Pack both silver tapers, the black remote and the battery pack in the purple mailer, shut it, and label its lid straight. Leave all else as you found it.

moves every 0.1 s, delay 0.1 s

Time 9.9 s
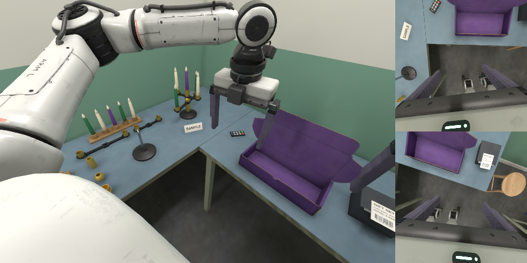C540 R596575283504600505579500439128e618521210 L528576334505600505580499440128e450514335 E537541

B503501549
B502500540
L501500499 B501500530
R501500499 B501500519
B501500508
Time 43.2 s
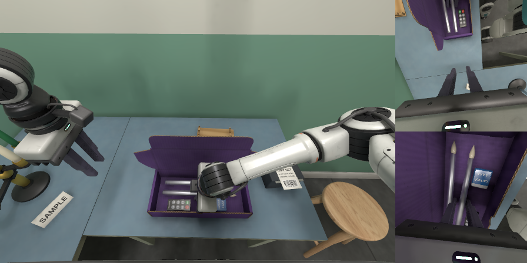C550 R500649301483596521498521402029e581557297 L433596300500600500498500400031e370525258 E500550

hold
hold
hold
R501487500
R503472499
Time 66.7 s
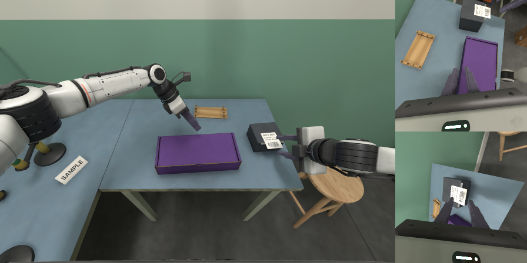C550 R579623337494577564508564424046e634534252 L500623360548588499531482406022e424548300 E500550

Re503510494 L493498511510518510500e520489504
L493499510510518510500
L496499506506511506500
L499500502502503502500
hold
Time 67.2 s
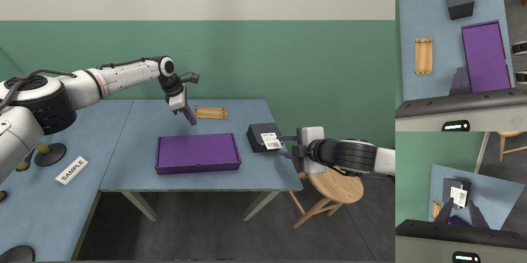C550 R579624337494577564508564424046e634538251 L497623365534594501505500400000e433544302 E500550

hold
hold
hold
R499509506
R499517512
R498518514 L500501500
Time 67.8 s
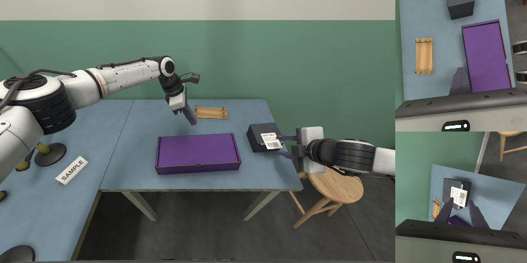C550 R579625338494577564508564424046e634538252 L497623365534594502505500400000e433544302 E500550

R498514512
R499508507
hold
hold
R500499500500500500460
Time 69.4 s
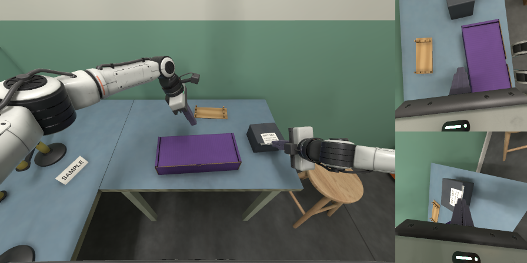C550 R578631344494576565508565425000e631541258 L497623365534594502505500400000e433544302 E500550

R500495500
R500486503
R500477504
R500475502
R498473492
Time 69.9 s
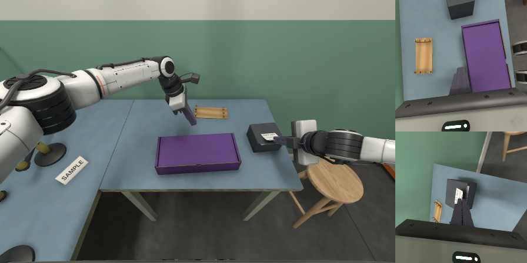C550 R578623345494577564508564424000e632538257 L497623365534594502505500400000e433544302 E500550

R493472483
R475481485501500500500e499495504
R456492492502501500500e487498531
R446500500e478502547
R444503503501501500500e471507551
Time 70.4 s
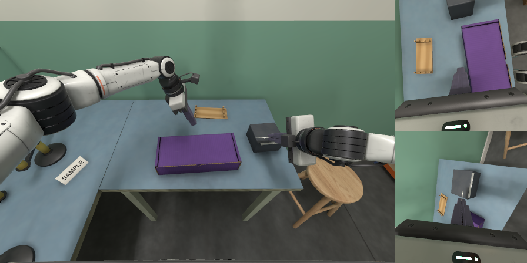C550 R564614339494576565507566425000e631535258 L497623365534594502505500400000e433544302 E500550

R444503503502501500500e465510550
R445503502502500501500e460512545
R444503503502500501500e455512542
R444503504502501500500e451513539
R444503503502500500500e449513533
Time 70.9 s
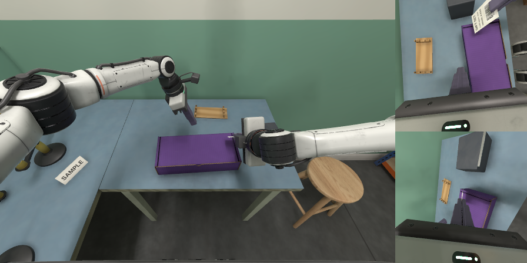C550 R533615341495573568506568427000e611541285 L497623365534594502505500400000e433544302 E500550

R445504502502500500500e449512527
R448503503e450511521
R452502502501500501500e454510515
R463502501502500501500
R475502501
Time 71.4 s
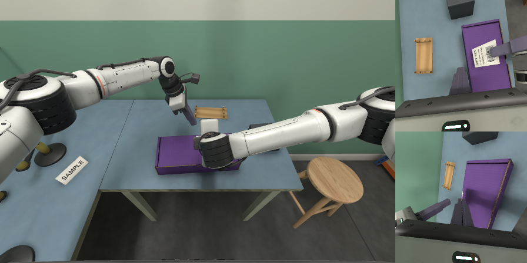C550 R505617342495571570505570429000e582547299 L497623364534594502505500400000e433544302 E500550

R487500501
hold
hold
hold
hold
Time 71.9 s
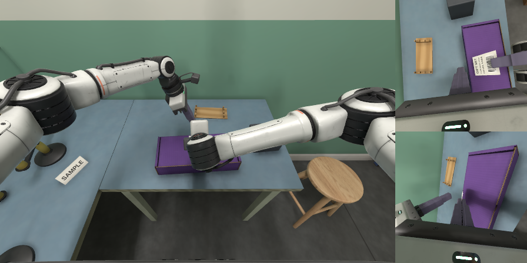C550 R500617342495571571505571429000e576549300 L497623365534594502505500400000e433544302 E500550

R500506497 L502502492499500506500
R501511494 L504504483499499512500
R501513492 L506505480499499514500
R501513492 L504505481499499514500
R500512492 L503506481499500513500
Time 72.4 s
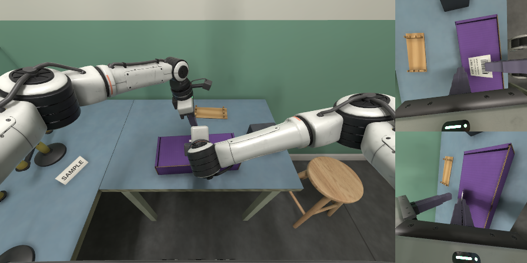C550 R501622340495571571505571430000e575551300 L499625358518598501506500400000e437541303 E500550

R500512492 L503507482500500511500
R500512492 L502510482500500508500e511496501
R501512492 L501512484499500506500
R500508495 L501512489499500504500
L501512494
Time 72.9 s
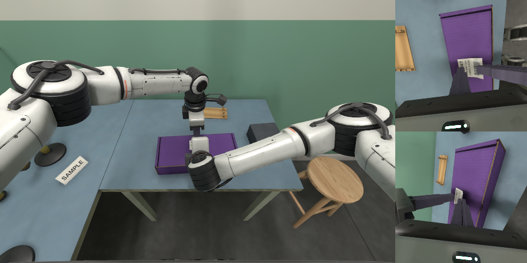C550 R501628335495571571505571430000e575556299 L500630348501600500507500400000e444539303 E500550

L500511498
L500510500
hold
R501500500500500500514 L500503500
hold
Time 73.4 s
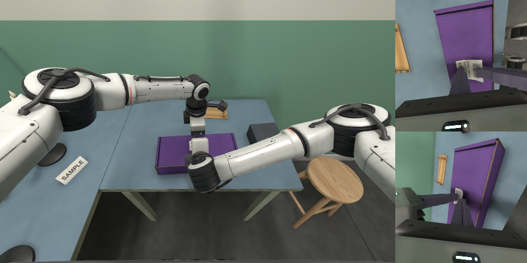C550 R501629336495571571505571430000e574556299 L500634348500600500507500400000e445542303 E500550

hold
R500500500
R500499498
R501497489
R502496478
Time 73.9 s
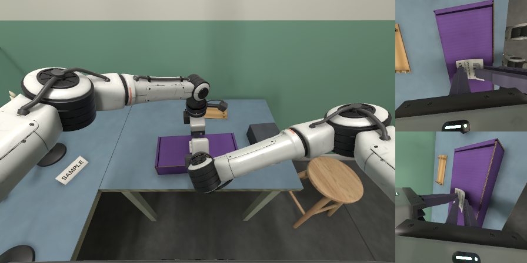C550 R501628335495571571505571430014e574556299 L500634348500600500507500400000e445542303 E500550

R502498469e494500501
R502503465e488497503
R502516471499500500500e488503501
R501528482498500500500e492513497
R501528495
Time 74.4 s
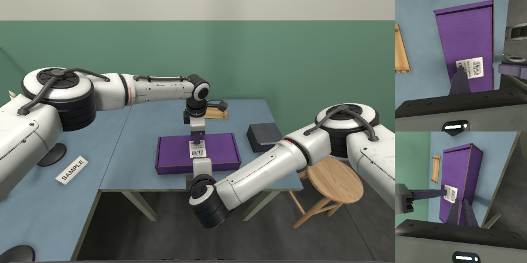C550 R502632319495571570505570429014e571557299 L500634348500600500507500400000e445542303 E500550

R500521503 L500503499
R499511504 L501503493
R500503502 L501503486
R500502502499500500500 L501504481
L501504481
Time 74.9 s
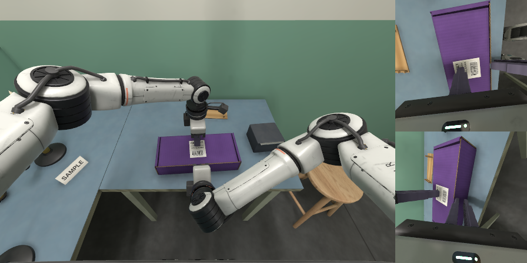C550 R502639319495572570505570429014e570562298 L500634344500600501507501400000e443541303 E500550

L501504480
L502504480e494496500
L501504479e497495501
L501504480
L501504487
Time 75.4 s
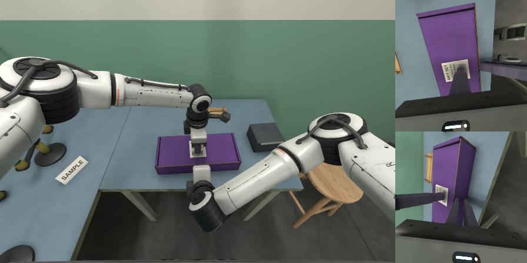C550 R502639319495572569505570428014e570562298 L501634336500600502507502400000e439538303 E500550

hold
hold
R506488493499499499503 L500487495
R514476487497498499515 L497471494498500499513
R527474493494496499500 L486463498500500497500
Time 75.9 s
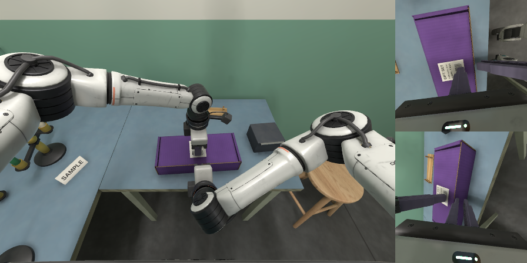C550 R504636316495573568506569428014e571560298 L501630333500600500507500400000e438536303 E500550

R538477503490494498527 L474468496500500494532
R544479508489493498500 L464475496500500491500e444483488
R544479509489493498512 L458479494500500490540
R544479508489493498500 L456481493500500490500
R542480508490494498506 L458483494500500490510
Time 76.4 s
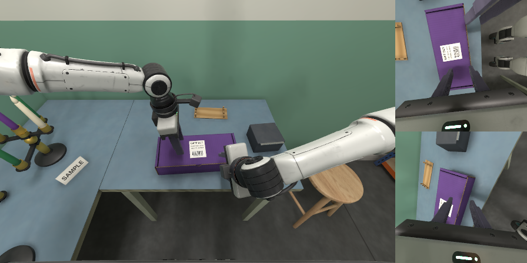C550 R526624318490584553517554418054e599541293 L483615330515599502507501400049e413527298 E500550

R534484507492495498500 L465486495500500492500
R525488505494496499500 L473489496500500494500
R514494503497498499500 L485494498
hold
hold
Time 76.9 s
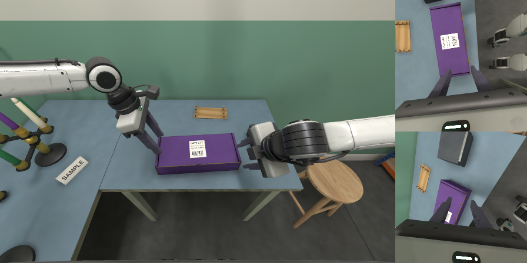C550 R539617321488590542525544414060e617529280 L469609329526596502507501400060e391527285 E500550

hold
R500500500
hold
hold
hold
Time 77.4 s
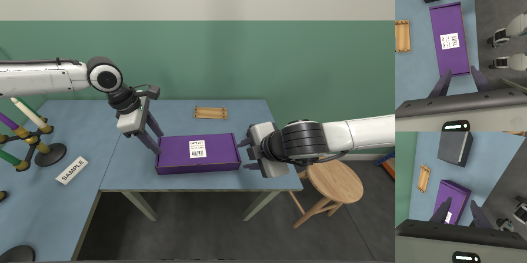C550 R539617321488590542525544414060e616529280 L469609329526597502507500400060e391527285 E500550

hold
hold
hold
hold
hold
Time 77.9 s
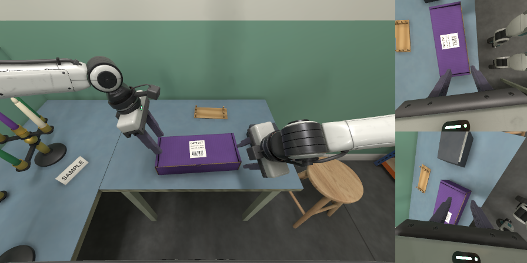C550 R539617321488590543525544414060e616529280 L469609329526597502507500400060e391527285 E500550

done
